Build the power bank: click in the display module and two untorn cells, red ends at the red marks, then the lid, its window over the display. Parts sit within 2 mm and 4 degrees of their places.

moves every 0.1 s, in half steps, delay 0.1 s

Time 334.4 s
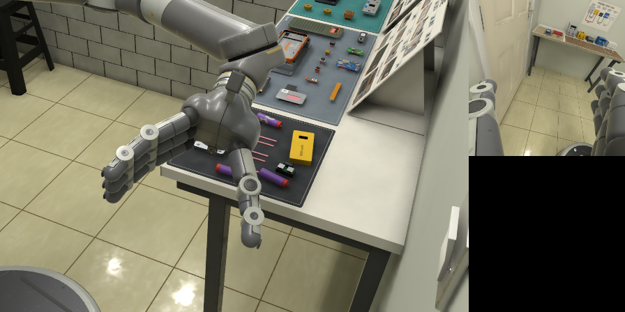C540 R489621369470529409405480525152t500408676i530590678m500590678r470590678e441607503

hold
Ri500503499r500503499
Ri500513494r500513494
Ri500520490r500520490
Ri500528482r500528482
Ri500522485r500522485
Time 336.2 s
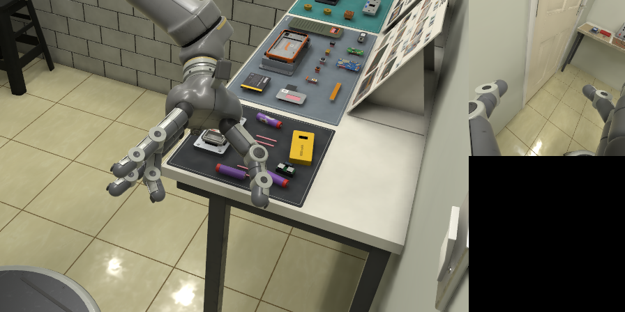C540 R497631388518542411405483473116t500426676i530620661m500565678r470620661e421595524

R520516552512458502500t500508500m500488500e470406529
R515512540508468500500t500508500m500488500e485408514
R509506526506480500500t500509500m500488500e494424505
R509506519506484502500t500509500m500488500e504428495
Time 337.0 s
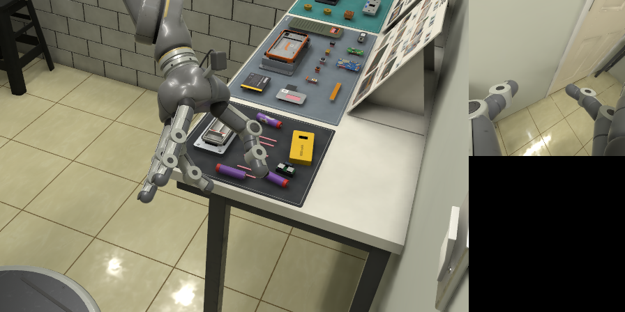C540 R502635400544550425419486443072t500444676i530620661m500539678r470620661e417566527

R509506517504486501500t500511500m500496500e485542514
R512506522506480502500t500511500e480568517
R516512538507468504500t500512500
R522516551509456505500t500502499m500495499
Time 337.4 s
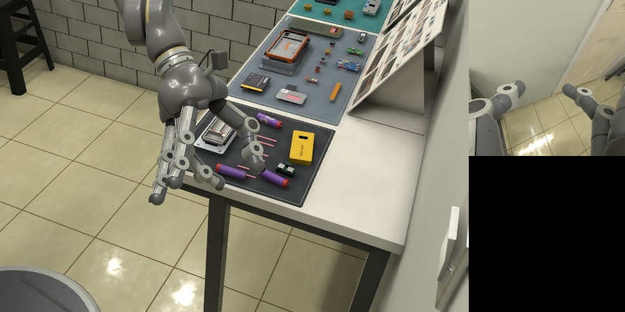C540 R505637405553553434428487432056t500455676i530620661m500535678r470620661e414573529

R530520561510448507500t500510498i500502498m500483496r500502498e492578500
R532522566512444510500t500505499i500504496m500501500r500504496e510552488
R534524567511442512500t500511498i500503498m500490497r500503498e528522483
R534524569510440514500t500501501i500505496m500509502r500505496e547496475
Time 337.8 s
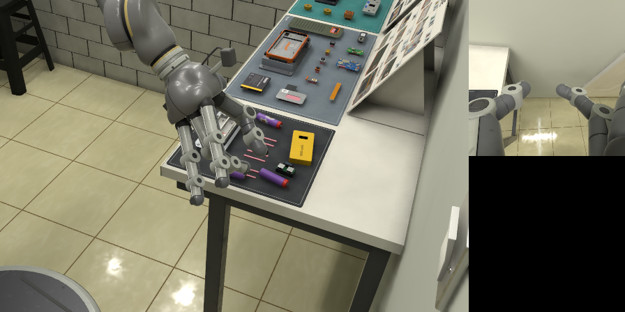C540 R511641419570561462460489409041t500463675i530619662m500527677r470619662e412590530

R534524569510438514500i500505496r500505496
R534526567508440515500
R536528567506440516500
R535530569506440516500
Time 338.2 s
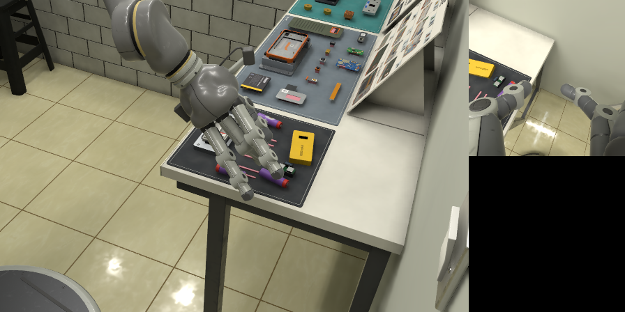C540 R520647437571570501510491401046t500464676i530624657m500533678r470624657e424589523

R536532567503440518500m500501500
R536532567501440517500e559484451
R536534567499442516500e552492453
R536536567497442518500e547496454
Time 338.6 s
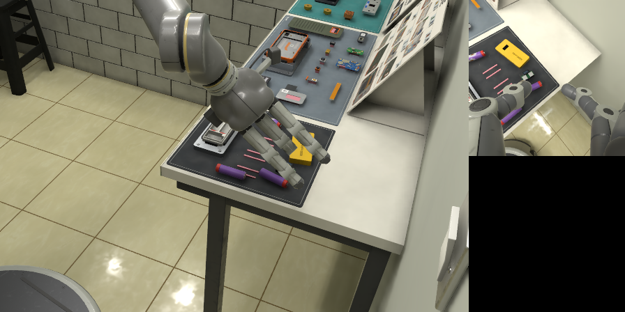C540 R528655453555578529553495415047t500464676i530625657m500534678r470625657e436587514

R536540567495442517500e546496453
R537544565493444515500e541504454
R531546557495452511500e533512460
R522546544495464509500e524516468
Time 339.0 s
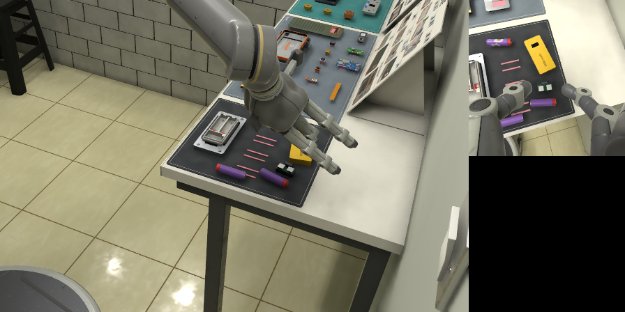C540 R535663466533584543580498441047t500464676i530625657m500534678r470625657e442587507

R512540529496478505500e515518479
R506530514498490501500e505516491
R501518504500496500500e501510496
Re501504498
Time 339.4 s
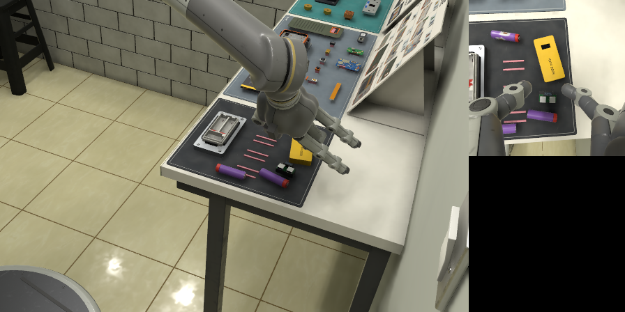C540 R537671471523586545589500454047t500464676i530625657m500534678r470625657e446591501

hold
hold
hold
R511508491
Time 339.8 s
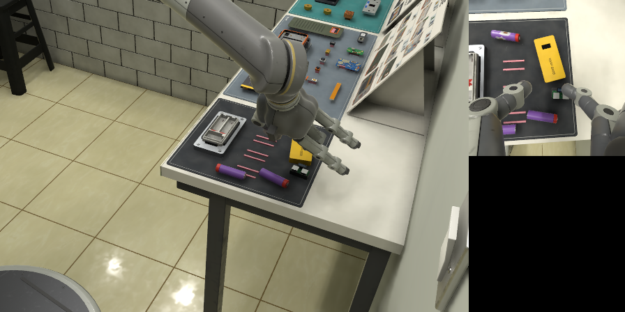C540 R537671471523586546589500454047t500464676i530625657m500534678r470625657e446591501

R520520481500498500500
R527534475500496500500
R528542475
R518544482499498498500e513532471
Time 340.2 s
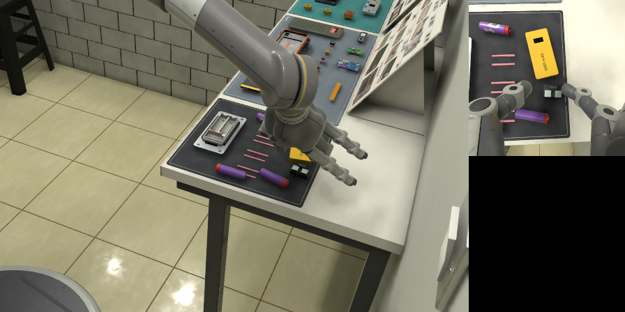C540 R542677467522586546590501455047t500464676i530625657m500534678r470625657e450593496

R506540494e502530488
R501530498e499520496
R500516500e498510499
hold
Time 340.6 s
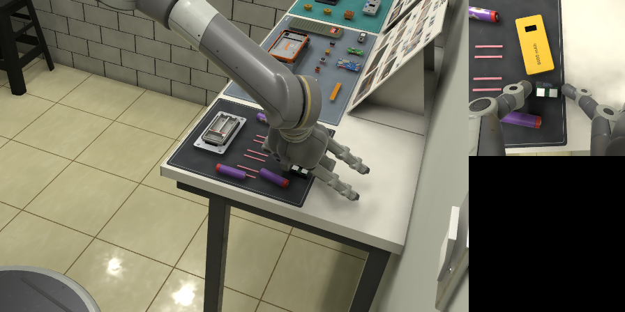C540 R543684466522586546590500456047t500464676i530625657m500534678r470625657e451599491

R500502500
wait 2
Rt500505500m500496500
Rt500506500m500495500
Rm500495500
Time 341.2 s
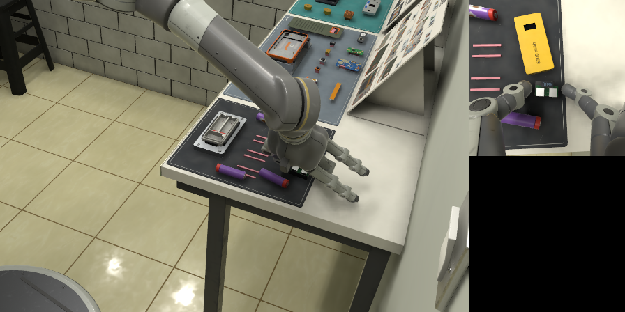C540 R543685466523586546590500456046t500464676i530625657m500533678r470625657e451600491

Rt500506500m500495500
Rt500506500m500495500
Rt500506500m500495500
Rt500501500m500499500
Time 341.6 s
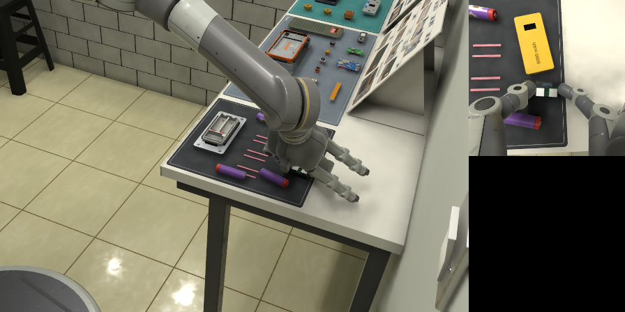C540 R543685466523586546590500456033t500471676i530625657m500527678r470625657e451599491

Rt500504498i500498502m500494498r500498502
R500498500t500505498i500495504m500492497r500495504
R498484501t500506498i500494505m500491497r500494505
R493470504i500494505r500494505
R468460515498498501500t500506498i500492506m500491498r500492506
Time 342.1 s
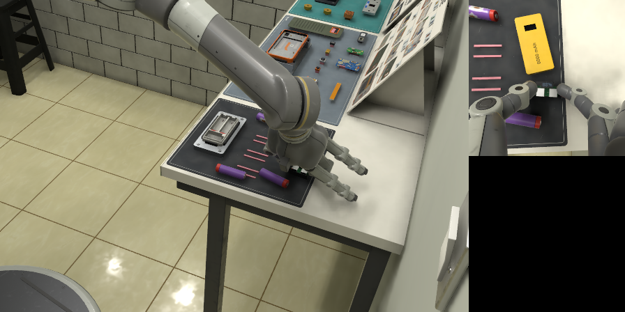C540 R543683466523586546590499456030t500473676i530620661m500526678r470620661e451597493

R441456528494496500500i500492506r500492506e458474569
R420462543492496500500t500505499i500492506m500493499r500492506e443478583
R408472547492496500500t500506499i500492505m500491498r500492505e432480586
R404482548492494500500t500507498i500492505m500489497r500492505e425484582
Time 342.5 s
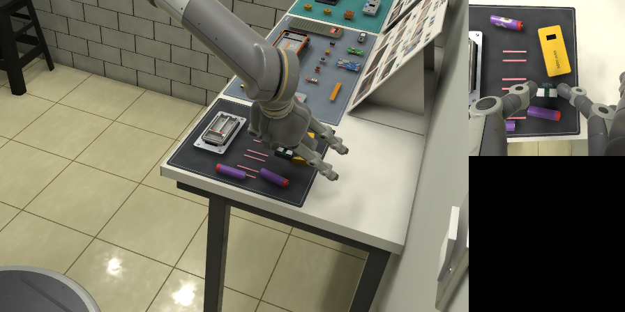C540 R529674473523588542591497458030t500473676i530611668m500526678r470611668e439592510

R402488548492494500500t500508498m500488496e418486578
R404494548489494501500t500509497i500493504m500486495r500493504e416490569
R406500547491494502500t500510497m500485495e412496563
R416508542491494502500i500495502r500495502e420502549
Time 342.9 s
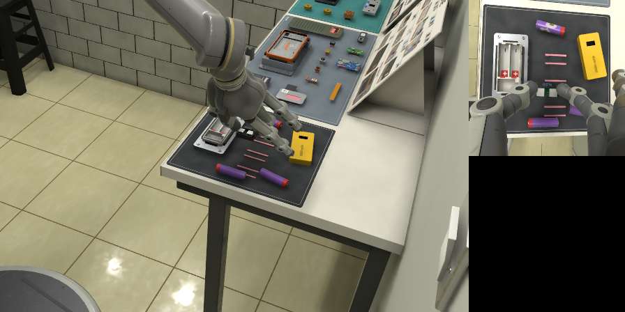C540 R508672483523590537592492461028t500473676i530603673m500525678r470603673e420590526

R434516532494496500500i500497501r500497501e433508536
R463524518i500497501r500497501e464516516
R488524505499498502500t500508497i500496502m500488496r500496502
R500514500t500507498m500489497
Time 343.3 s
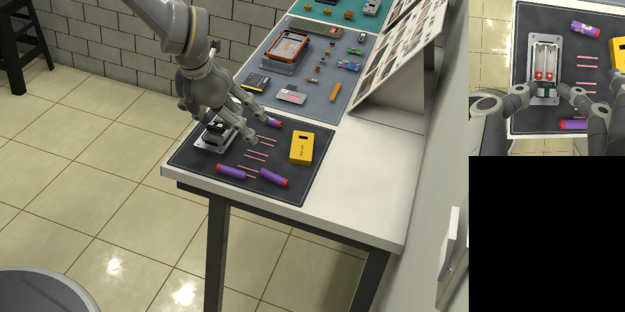C540 R497676488523591534593490463028t500474676i530598675m500525678r470598675e410593531

Rt500504499i500498501m500494498r500498501
R498500499i500502499r500502499
Ri500505498r500505498
R500502500i500505497r500505497
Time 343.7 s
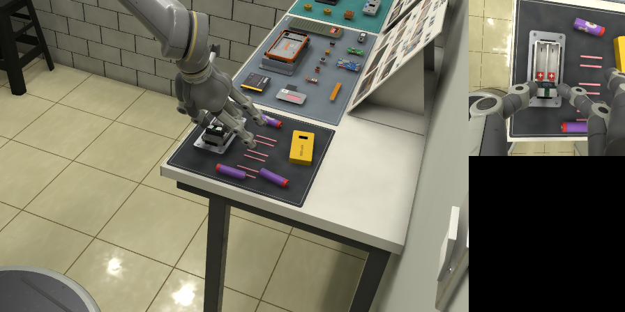C540 R497677488522591534593491464029t500473676i530596676m500526678r470596676e411593531

R499504502500502500500
R498504501500504500500i500503498r500503498
R498504499
R500504500
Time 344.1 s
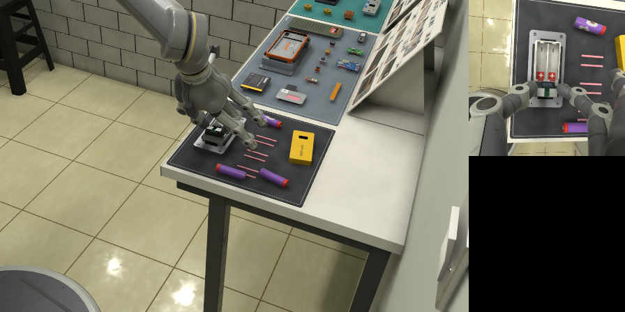C540 R496677488523591534592491462029t500473676i530601673m500526678r470601673e410594531

R499504502
R499502504502500499500
R499502502506500500500
R501502498510500503500
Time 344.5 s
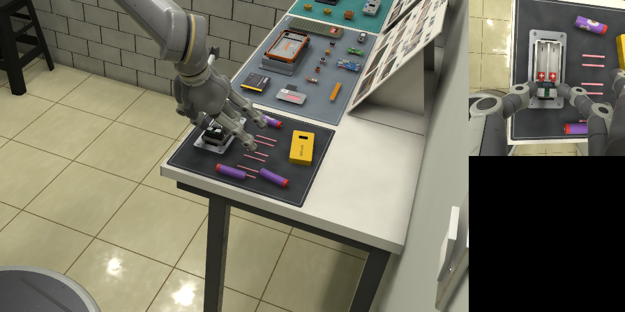C540 R496678489523591535592491462029t500473676i530602673m500526678r470602673e410594531

R501504496511500503500
R499504496514498502500
R499502496514498502500
R501502496510500503500m500492498
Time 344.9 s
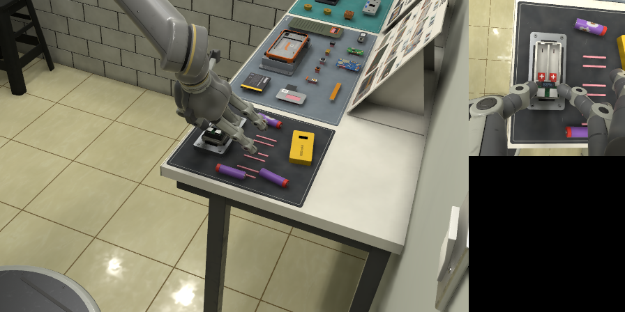C540 R496679488521588543593496462030t500474676i530602673m500526678r470602673e417591527

R501500498506500502500i500499500r500499500
R501500498
Ri500501500r500501500
Rm500493498
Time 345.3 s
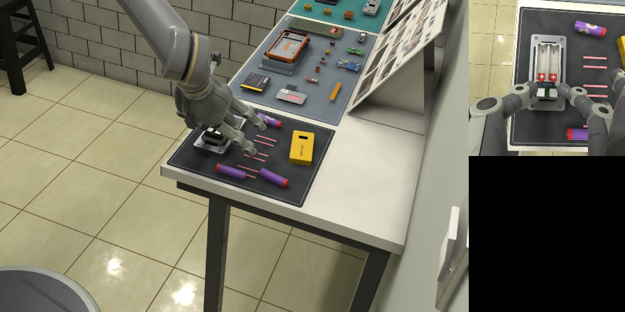C540 R497679488520586547593499462029t500473676i530601673m500526678r470601673e420590526

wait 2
Rt500502499m500496499
Rt500501500m500499500
Rt500498500m500502500
Rt500497500m500503500
Rt500496500m500504500
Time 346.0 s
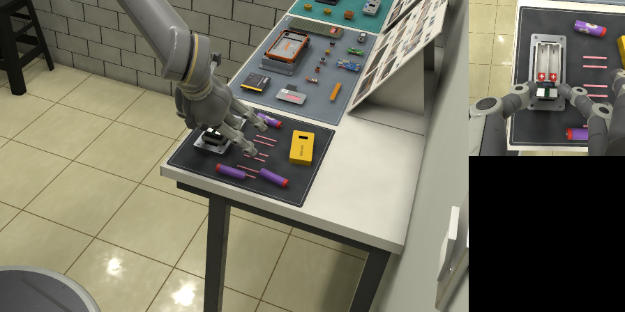C540 R497679488520586546593499462033t500472676i530603673m500528678r470603673e420590526

hold
Rt500497500i500506496m500501500r500506496
Ri500514491r500514491
R500498500i500516489r500516489
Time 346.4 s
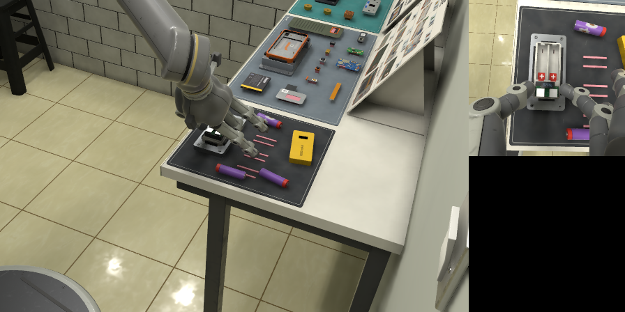C540 R497679488520586546593499462039t500468676i530608669m500530678r470608669e420590526

R500496500i500514490r500514490
R500488500499504502500i500509493r500509493
R500476500494512505500i500506495r500506495e482494511
R501474502488524511500e462504522
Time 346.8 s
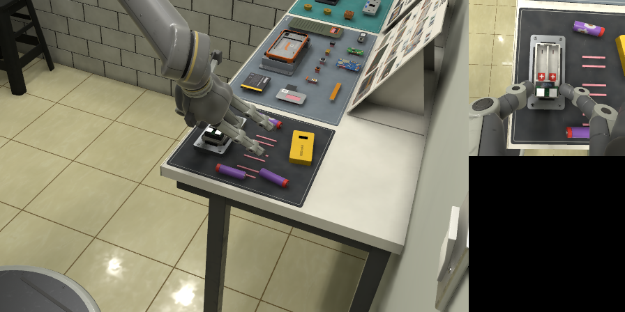C540 R497677488520587545592499460039t500468676i530622660m500530678r470622660e419589526

R501482502482538519500i500502498r500502498e453518523
R504490501475548526500e456518520
R506492502476552532500e476516510
R508494502479554535500e498512499
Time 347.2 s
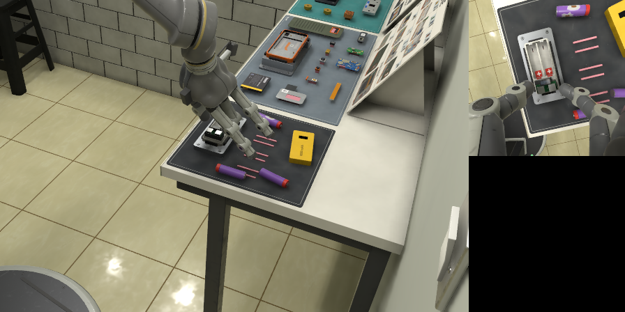C540 R497673488514596523571507430039t500468676i530624657m500530678r470624657e410592531

R509498498483552535500e520506489
R507500498488544532500e532504483
R504500499493530523500
R502502499498518514500
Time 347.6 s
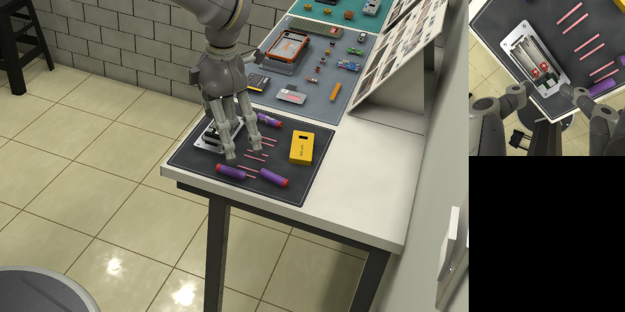C540 R498673487498599512544512411039t500468676i530624657m500530678r470624657e414593529

hold
hold
hold
Rt500505500m500495500
R501502502
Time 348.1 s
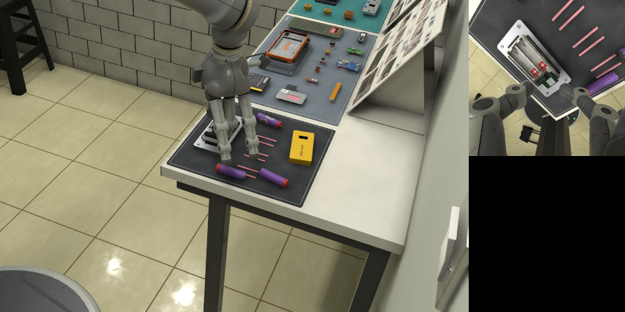C540 R498673487495599512539513409039t500468676i530624657m500530678r470624657e417593527

Rt500505500m500495500
R500502500t500505500m500495500
R500502500t500505500m500495500
R500502500t500505500m500495500
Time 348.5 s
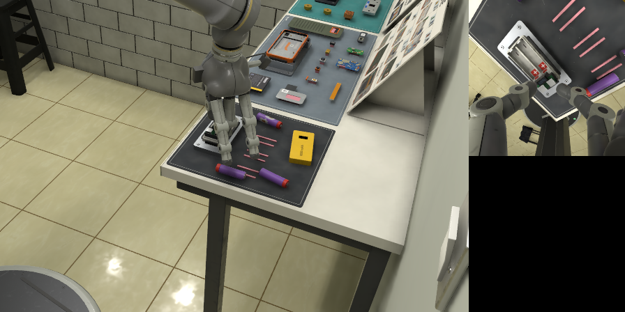C540 R498674487495599512539513409029t500473676i530624657m500525678r470624657e417593527

R500502500t500505500m500495500
R500502500t500505500m500495500
R500504500t500505500m500495500
Rt500505500m500495500
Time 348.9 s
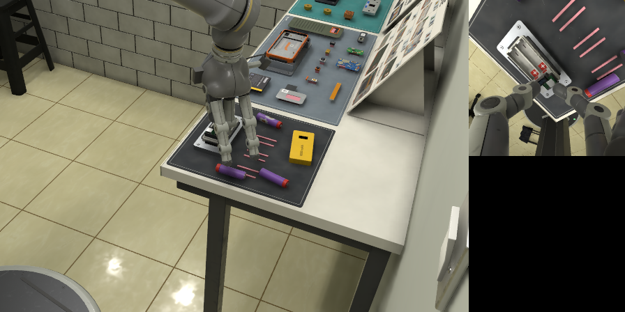C540 R498674487495599512539513409016t500479676i530624657m500518678r470624657e417594527

R500502500t500505500m500495500
R500502500t500505500m500495500
R498504499t500505500m500495500
R498508499t500505500m500495500
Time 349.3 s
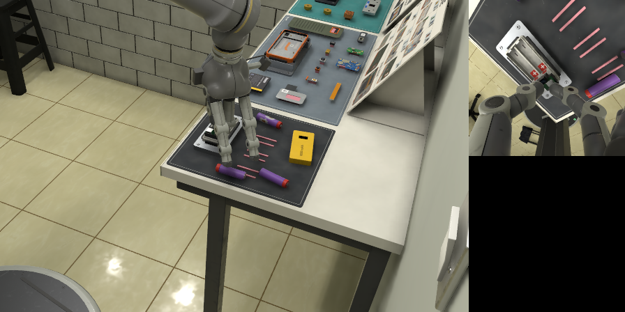C540 R498675487495599512539513409004t500485676i530624657m500512678r470624657e417594527

R500510500t500505500m500495500
R500510500t500502499m500498499
R500512500t500506497i500497503m500491496r500497503
R500514500t500510495i500493506m500485493r500493506
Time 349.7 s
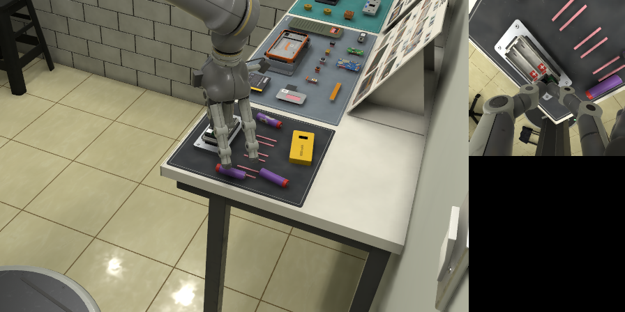C540 R498677487495599512539513409000t500488676i530624657m500509678r470624657e417595527

R501514498t500512495m500483492
R500516500i500492506r500492506
R500518500i500492506r500492506
R500518500i500492506r500492506
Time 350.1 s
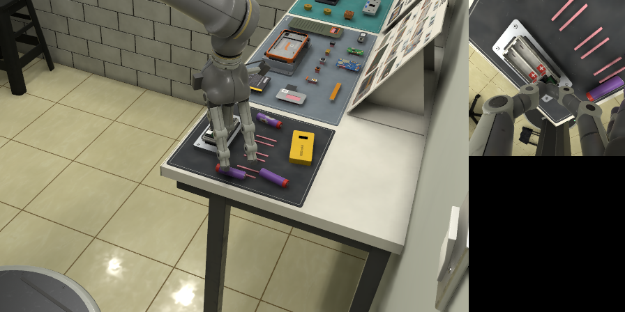C540 R498678487495599513539513409000t500489675i530617663m500507677r470617663e417596527

Ri500492505r500492505
R500514500498500501500i500492505r500492505
Ri500492505r500492505
Ri500492505r500492505
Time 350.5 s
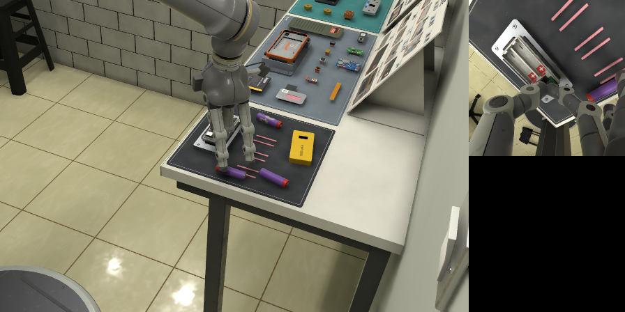C540 R499678487495599513539514409000t500490675i530606670m500507677r470606670e417596527

Rm500484493r500493504
R504500495498504499500t500505498i500502498m500491496r500502498
R510488488498512499500t500495500i500513492m500504499r500514491
R529482473496526499500t500488501i500523484m500513501r500516490e516510488
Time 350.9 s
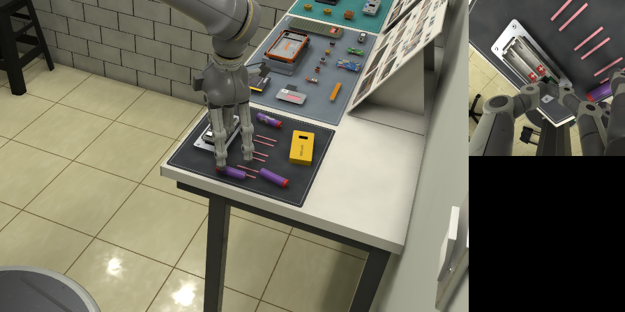C540 R499678487495599512537513408000t500489675i530602673m500507677r470602673e418595526

R546482460494542498500i500519486m500513501r500516489
R554492454494550498500t500491501r500513489
R557498450494552498500i500505495
R555500450494552498500r500506495e539532462
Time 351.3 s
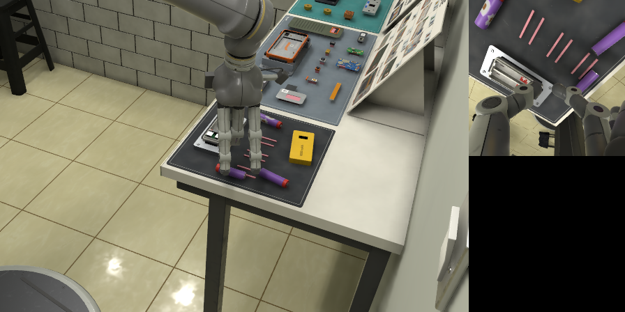C540 R509675478499600509506509401019t500478676i530623659m500520678r470621660e426599520

R554502452494552500500
R556506452494552500500
R556508454494550498500
R548508458496544499500e534524456
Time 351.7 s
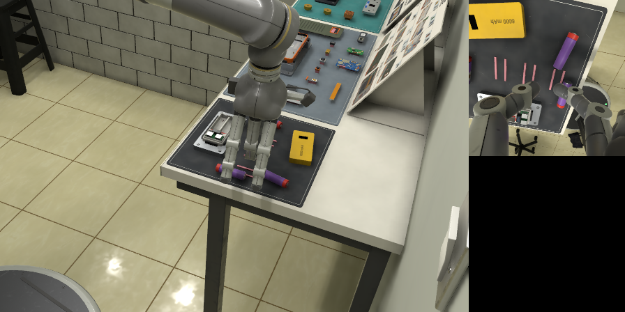C540 R520676468500600505471505404020t500477676i530625657m500521678r470625656e433604512

R538510465496536499500
R525512478498524499500
R516508490498514499500
R506504494
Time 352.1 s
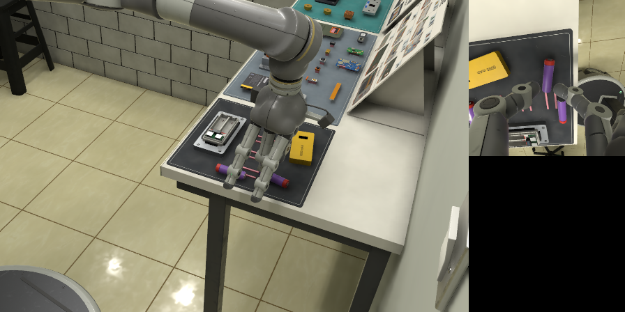C540 R528678461500600502446502416021t500477676i530625657m500521678r470625657e440607504

R501502498
hold
hold
R500508500
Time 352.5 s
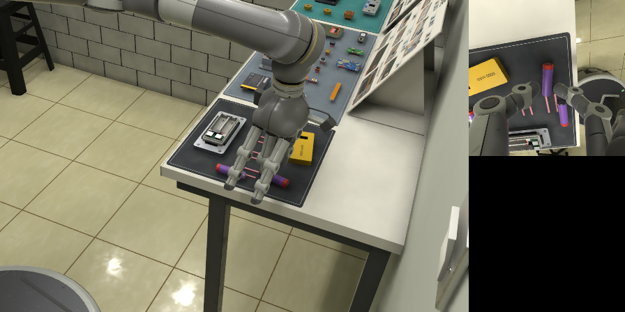C540 R529679460501600501444501417021t500477676i530625657m500521678r470625657e440608503

R500516500
R500522500
R500524500
R500522500
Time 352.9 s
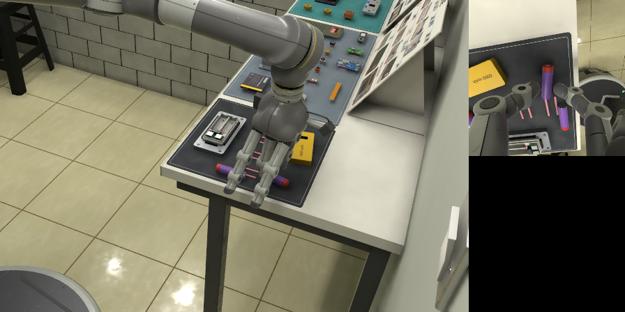C540 R529682460501600501444501417021t500477676i530625657m500521678r470625657e440610502

R500518500
R500512500
R500508500
hold
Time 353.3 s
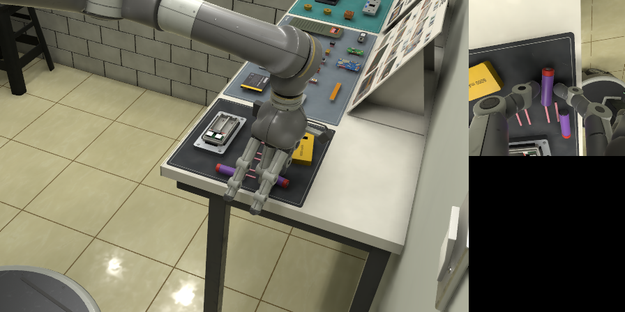C540 R529686460501600501444501417020t500477676i530625657m500521678r470625657e440611502

hold
Rt500505500m500496500
hold
Rt500505500m500496500
R498504499500500500500t500506500m500495500
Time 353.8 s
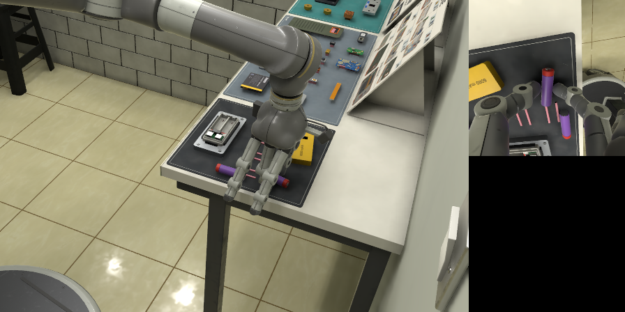C540 R530686460501600501444502417016t500479676i530625657m500518678r470625657e440611502

Rt500504498i500499501m500495498r500499501
Rt500509496i500496503m500486494r500496504
Rt500515493i500493506m500477489r500493506
R500504500t500517493i500492506m500475489r500491507
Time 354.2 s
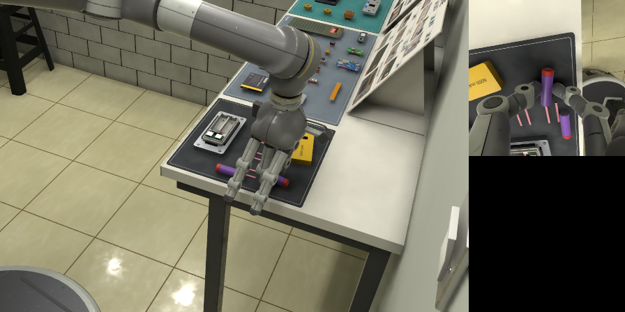C540 R529686460501600502444502417012t500481676i530622658m500517677r470623658e440611502

R498496499i500492506m500475489r500490508e501504498
R498480499i500492506r500493505e499498502
R493466510500510500500i500492505r500497502
R483460528500528500500i500492505r500498501
